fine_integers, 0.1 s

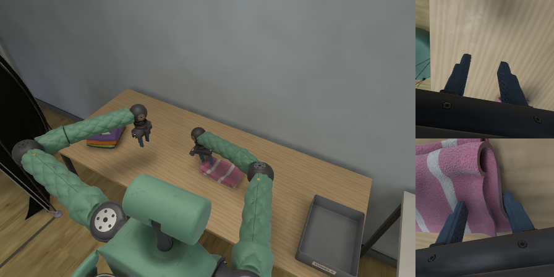R 799 288 33, 0 -29 -96, -1 96 -29, 50. L 590 569 241, 0 0 -100, 100 1 0, 38. Base. Camera -189 -260 1332, 63 35 -70, 49 -87 1
79876,28768,3287,-200,31072,-4579,5033,59035,56875,24058,22087,22308,22,3828,0,0,0

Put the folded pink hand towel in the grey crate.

79870,28812,5004,-198,31143,-3989,5033,59041,56852,24067,22089,22308,24,3828,-3,-2,-2
